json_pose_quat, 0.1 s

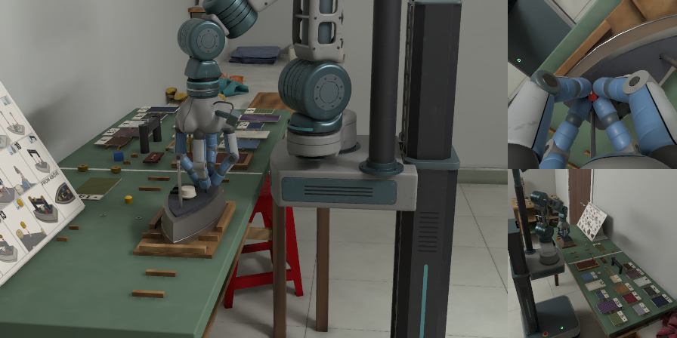R 270 296 92, 0 0 -100, 100 1 0, 10, tips 0 -15 156, 15 0 157, 0 15 157, -15 0 157. Base. Camera -13 1470 493, 15 -94 -31, -99 -15 -2
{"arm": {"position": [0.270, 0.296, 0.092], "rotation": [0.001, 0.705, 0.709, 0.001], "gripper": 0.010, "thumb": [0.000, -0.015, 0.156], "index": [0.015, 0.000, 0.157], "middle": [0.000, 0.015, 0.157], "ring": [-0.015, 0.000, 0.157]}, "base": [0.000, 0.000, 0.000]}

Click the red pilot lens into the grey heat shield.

{"arm": {"position": [0.270, 0.296, 0.091], "gripper": 0.000, "thumb": [0.000, -0.006, 0.152], "index": [-0.001, 0.000, 0.149], "middle": [0.000, -0.001, 0.148], "ring": [0.001, 0.000, 0.148]}}
